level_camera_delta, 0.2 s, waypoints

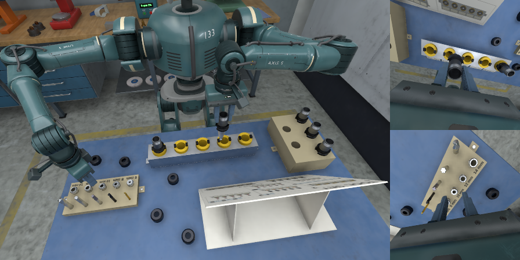R -368 579 285, -1 100 0, -79 0 61, 34. L 78 452 429, 1 100 0, -99 1 -13, 32. Base. Camera 690, -2 77 64, 100 3 0

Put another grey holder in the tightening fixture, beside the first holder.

R500500500500500500500 L447497501499500500488 B500500500
